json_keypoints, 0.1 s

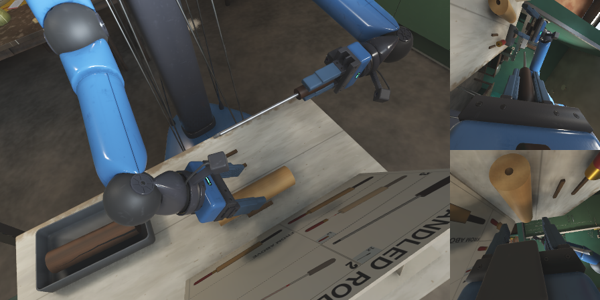R 580 -123 78, 6 74 -67, -100 8 0, 70. L 498 96 136, -8 -100 -1, 24 -3 97, 26. Base. Camera 779 -218 541, -53 19 -83, 53 84 -14
{"right": {"points": [572.7, -211.7, 158.3, 624.9, -126.3, 78.2, 534.9, -119.2, 78.0]}, "left": {"points": [506.8, 215.3, 136.8, 503.0, 95.1, 158.1, 492.2, 96.3, 113.7]}, "base": [0.0, 0.0, 0.000]}

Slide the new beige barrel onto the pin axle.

{"right": {"points": [573.7, -206.1, 150.9, 623.5, -120.5, 70.8, 538.4, -113.8, 70.6]}, "left": {"points": [506.6, 215.5, 136.7, 499.8, 95.6, 145.7, 495.0, 96.1, 126.2]}, "base": [0.0, 0.0, 0.001]}
